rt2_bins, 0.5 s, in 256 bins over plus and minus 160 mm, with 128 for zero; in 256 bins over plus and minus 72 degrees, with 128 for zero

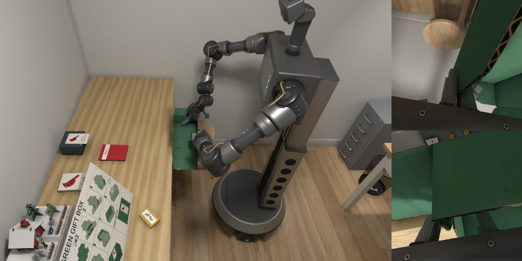R 534 -151 802, 62 9 -78, -14 99 0, 45. L 430 -1 812, 16 -69 -71, 99 13 10, 3. Base. Camera 399 1097 1976, 3 -70 -71, -99 -10 5

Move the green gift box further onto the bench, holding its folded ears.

0 128 128 128 128 128 128 209 128 128 128 128 128 128 255 128 128 128
